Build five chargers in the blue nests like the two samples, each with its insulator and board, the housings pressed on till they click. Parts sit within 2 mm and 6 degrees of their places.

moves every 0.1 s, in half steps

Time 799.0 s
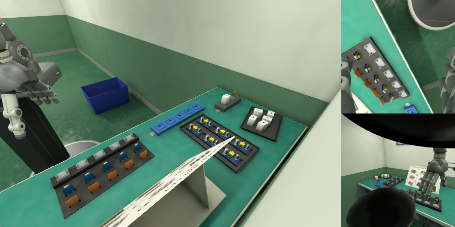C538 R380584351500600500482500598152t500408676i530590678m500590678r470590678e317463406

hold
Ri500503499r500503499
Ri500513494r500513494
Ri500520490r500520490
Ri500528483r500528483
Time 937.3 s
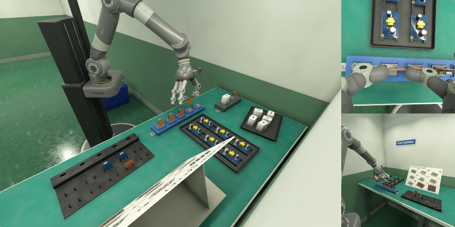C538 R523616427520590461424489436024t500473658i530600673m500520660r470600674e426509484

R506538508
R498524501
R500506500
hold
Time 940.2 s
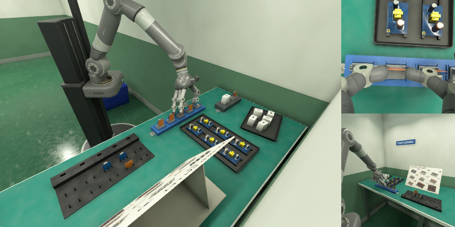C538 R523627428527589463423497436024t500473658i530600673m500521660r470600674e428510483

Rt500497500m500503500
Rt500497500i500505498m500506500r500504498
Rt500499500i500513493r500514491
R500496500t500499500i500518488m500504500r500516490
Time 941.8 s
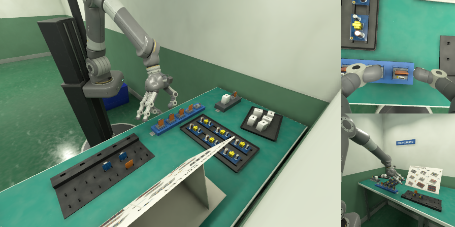C538 R486611390524591468425497434047t500463658i530623658m500534660r470625657e406502473

R413498411502498503500
R414500412502498503500
R413500413504500505500e482508458
R413500413e484510454
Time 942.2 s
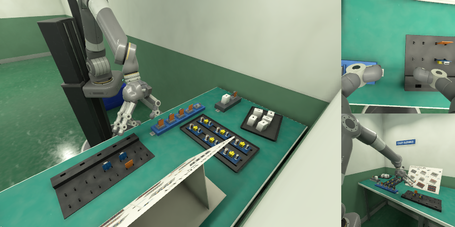C538 R467611371522593470425497434047t500463658i530625657m500534660r470625657e402503465

R413500411504500502500
R414500412504500502500
R413502413502500503500
R414506415502500503500
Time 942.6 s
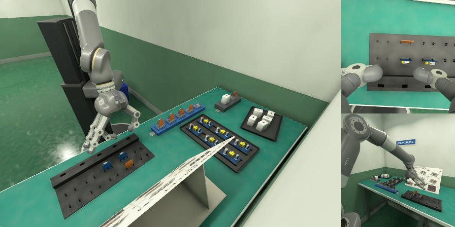C538 R447612351521594473426497433047t500463658i530625657m500534660r470625657e399506454

R423524423501500502500
R435544434501500502500
R459560458
R481566479498500501500
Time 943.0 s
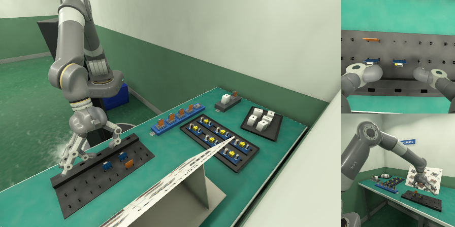C538 R433620337520595475426498433047t500463658i530625657m500534660r470625657e398513441

R495556494498500501500
R500542500
R500524503
hold
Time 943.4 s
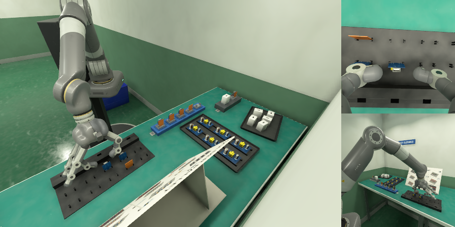C538 R432630336519595475426497433047t500463658i530625657m500534660r470625657e399516437

hold
hold
R500508500t500503500m500496500
R500516500t500504500
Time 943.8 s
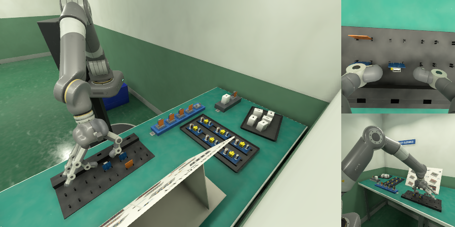C538 R432631336519595475426497433046t500464658i530625657m500534660r470625657e399516437

R500520500m500495500
R500516500t500504500m500495500
R500510500t500506500m500495500
Rm500495500
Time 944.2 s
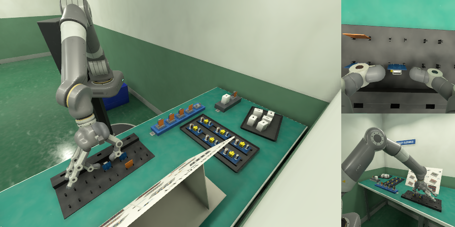C538 R432634336519595475426497433035t500469658i530625657m500527660r470625657e399517435

Rt500504500m500495500
Rt500503500m500495500
Rt500503500m500495500
Rt500503500m500495500
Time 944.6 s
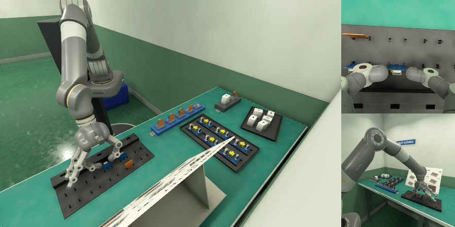C538 R432634336519595475426497433025t500473658i530625657m500522660r470625657e399517435

Rt500504500m500495500
Rt500500499i500499501m500498499r500499501
R498496501t500502498i500494505m500495497r500494505
R500476500i500493506r500493506
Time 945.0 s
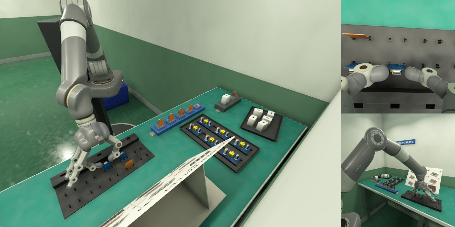C538 R432634336519595475426497433024t500473659i530623658m500520661r470623658e399517436

R500448500t500505498i500493506m500494497r500493506
R504424505t500505498i500492506r500492506
R512414511501502502500i500492506r500492506e492476535
R533424535i500492506r500492506
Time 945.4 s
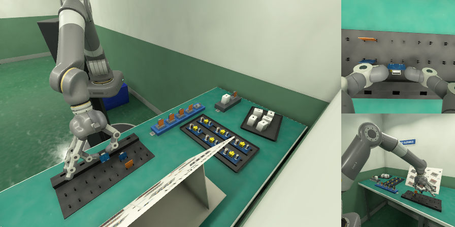C538 R433619337519595474426497433024t500473659i530614666m500520660r470614666e398512442

R557442559501500504500i500492505r500492505
R578470578501500504500
R584492586r500495503
R585500588502500503500i500496502r500495503
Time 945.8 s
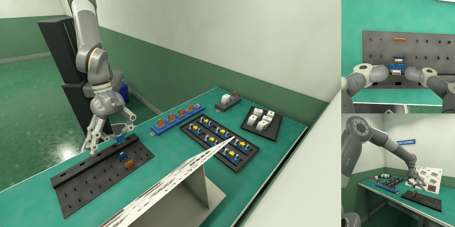C538 R449611353517595474425496434024t500473659i530606671m500520660r470606671e401507454

R588500588501500504500i500495503r500495503
R588502588501502504500
R586500588501502504500
R586500588501500504500
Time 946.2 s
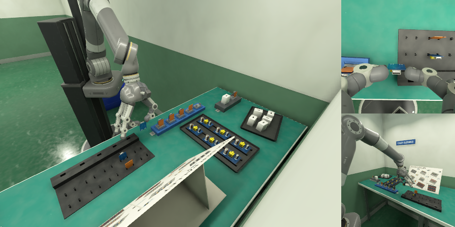C538 R468611373514596475425493435024t500473659i530601674m500520660r470601674e406505464

R587500587502500503500
R586500588502500503500
R586500588501500504500
R586500588501500504500
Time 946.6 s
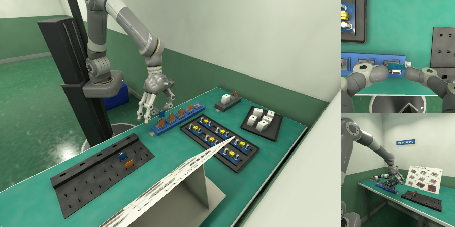C538 R487611392511596475425492435024t500473659i530601674m500520660r470601674e412505470

R587500589502500503500
R586500585502500503500e537512514
R584500586500502503500e540516512
R581502582500502503500
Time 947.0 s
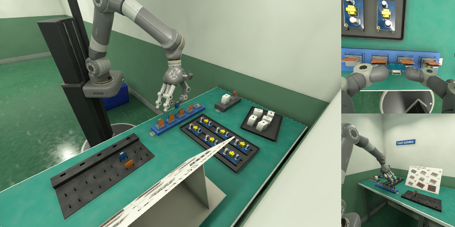C538 R506611412508597476424490436024t500473659i530601674m500520660r470601674e421508474

R574504577501500502500
R562508565
R550514553501500502500
R533522532
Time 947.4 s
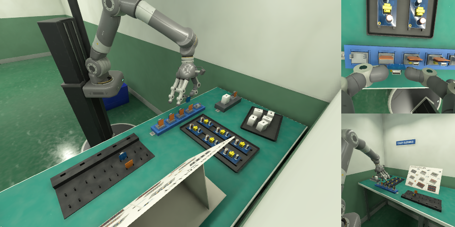C538 R520613427506597476424489436024t500473659i530601674m500520660r470601674e430512477

R518528516
R505518506
hold
R500500500
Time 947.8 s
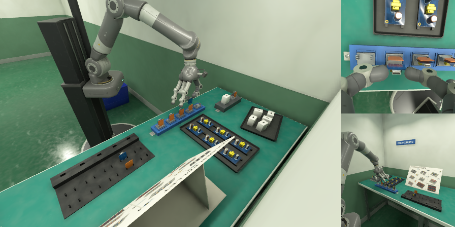C538 R523617429506597476424489436024t500473659i530601674m500520660r470601674e432514477

hold
hold
hold
R499512498498498497500
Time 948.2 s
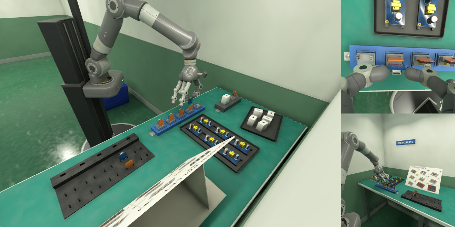C538 R523617429506597476424489436024t500473659i530601674m500520660r470601674e432514477

R499526498497498493500
R500526500
R500520500
R500514500
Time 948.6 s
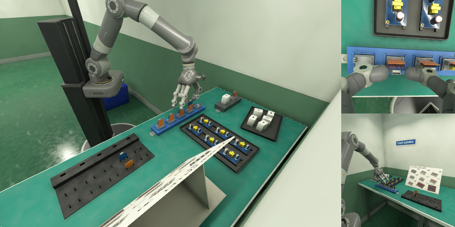C538 R523622429509596475424491435024t500473659i530601674m500520660r470601674e432514477

R500510500
R500506500
R500504500
R501504502
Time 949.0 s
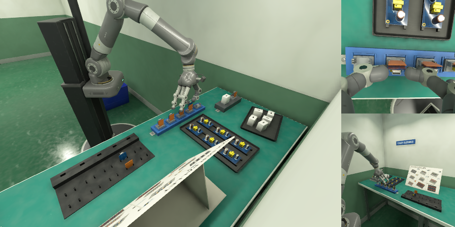C538 R523624429510596475424491435024t500473659i530601674m500520660r470601674e433514477

hold
R500504500
hold
R500502500
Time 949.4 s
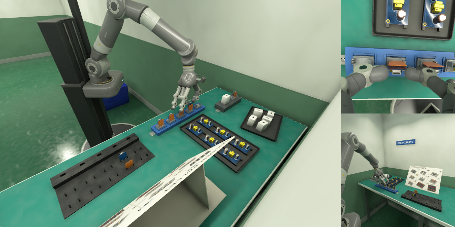C538 R523625429509596475424491435024t500473659i530601674m500520660r470601674e433515477

hold
hold
hold
R496506498503500495500
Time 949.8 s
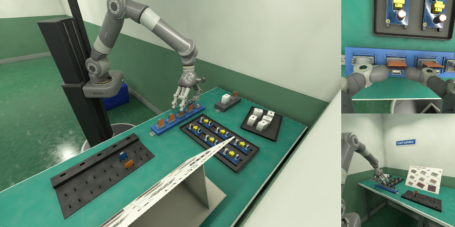C538 R523625429510596475424491435024t500473659i530601674m500520660r470601674e433515477

R495510497507500489500
R495508497507500492500
R499504498505500496500
R500502500
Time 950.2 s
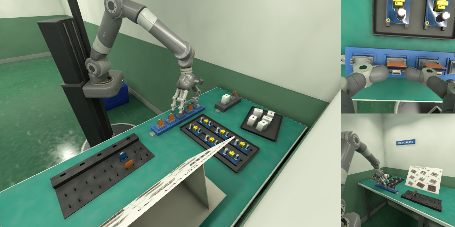C538 R523627429515597479424497435024t500473659i530601674m500520660r470601674e431514475

R499500498502500499500
hold
hold
hold
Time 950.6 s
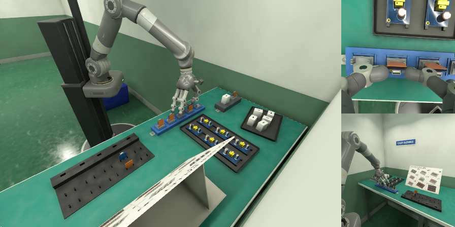C538 R522627428515597480424498435024t500473659i530601674m500520660r470601674e431513475

R500498500t500502499m500497499
Rt500499500m500499500
R500498500t500498500m500502500
Rt500497500m500503500
Rt500497500i500504498m500506500r500504498
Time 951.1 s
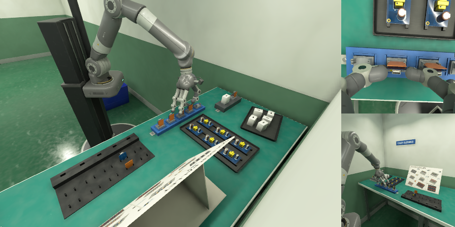C538 R523626428515597480424498435028t500471659i530601674m500522661r470601674e431513475

Rt500499500i500514491r500514491
R500496500t500500499i500516490m500504499r500516490
R500474500t500493499i500515490m500509499r500514490
R498448497499500498500t500493500i500511491r500511491
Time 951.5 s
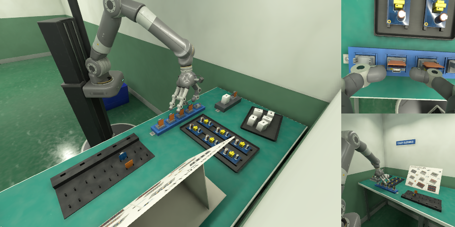C538 R523622428515597480424498435039t500468658i530619662m500530660r470618663e430513475

R485434481t500494500
R469438461i500505496r500505495
R449462433497498500500i500503497r500503497
R434484414i500503497
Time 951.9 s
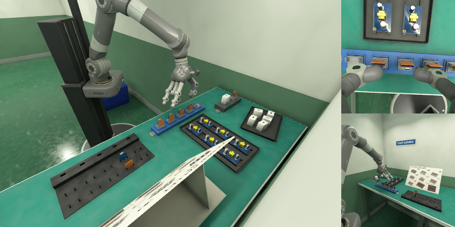C538 R514612417516596478425498434047t500464658i530619662m500534660r470624657e422508475

R427496405499500498500i500505496
R424500402498500497500i500508493
R425500403
R425500403496500498500i500504496e469496468
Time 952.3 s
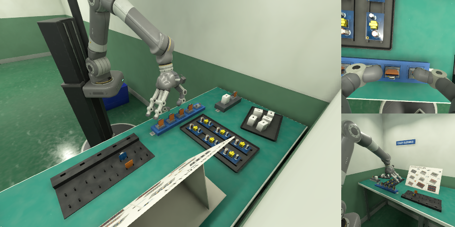C538 R497611396518595476425498434047t500464658i530625657m500534660r470624657e415506470

R427500402496500498500
R425500403496498498500
R427500405496498498500
R425500403496500498500
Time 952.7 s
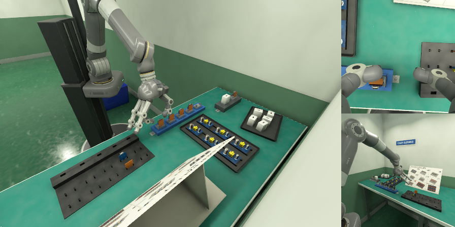C538 R481611374520594474426497433047t500464658i530625656m500534660r470624657e409506462

R425500403498500497500
R425500403498500497500
R425502403496500498500
R427506405496500498500
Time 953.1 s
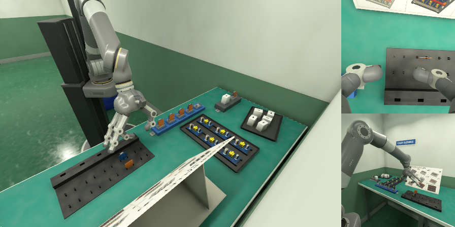C538 R464612352522594472426497433047t500464658i530625656m500534660r470624657e406509453

R435524416496500498500
R445546428496500498500
R467560455
R484564480496500498500e494518467
